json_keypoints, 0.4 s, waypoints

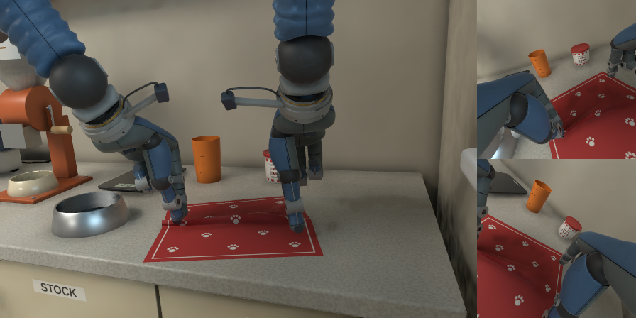R 819 -193 918, 1 -4 -100, 96 27 0, 103, tips 26 -13 198, 26 162 199, 11 70 120, -18 64 107. L 744 29 918, 7 -23 -97, -96 -27 0, 0, tips 26 -63 199, 31 -82 200, 11 -72 101, -19 -69 90. Camera 111 -353 1189, 91 35 -24, 34 -94 -6
{"right": {"points": [817.0, -188.0, 1037.5, 759.2, -209.3, 917.6, 877.9, -176.0, 917.7], "thumb": [26.1, -13.0, 197.6], "index": [26.4, 162.5, 198.9], "middle": [10.8, 70.0, 119.9], "ring": [-18.5, 64.3, 106.7]}, "left": {"points": [735.7, 55.6, 1034.2, 734.2, 25.8, 917.5, 753.4, 31.2, 917.6], "thumb": [26.0, -62.6, 199.3], "index": [31.1, -81.8, 199.9], "middle": [10.8, -72.2, 100.9], "ring": [-19.2, -68.5, 90.2]}}

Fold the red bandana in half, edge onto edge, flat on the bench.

{"right": {"points": [817.0, -188.0, 1037.6, 759.3, -209.3, 917.6, 877.6, -176.1, 917.8], "thumb": [26.2, -13.0, 197.9], "index": [27.2, 162.5, 198.4], "middle": [10.8, 70.0, 119.2], "ring": [-18.3, 64.1, 106.9]}, "left": {"points": [725.9, 53.1, 1034.7, 681.1, 11.1, 917.9, 786.9, 40.9, 918.3], "thumb": [27.5, 5.7, 199.5], "index": [26.9, -154.2, 201.4], "middle": [10.8, -70.0, 119.3], "ring": [-18.4, -65.8, 103.0]}}
